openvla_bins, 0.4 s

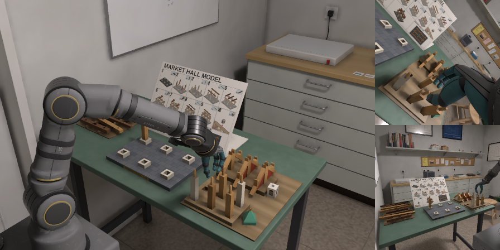R 72 135 1108, 0 88 48, 62 -38 69, 26, tips 13 20 104, 17 59 105, 3 59 105. Base. Camera 803, 0 -88 -48

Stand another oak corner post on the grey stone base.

128 136 132 128 128 128 84 128 128 128 128 128 128 128 128 128 128 128 128
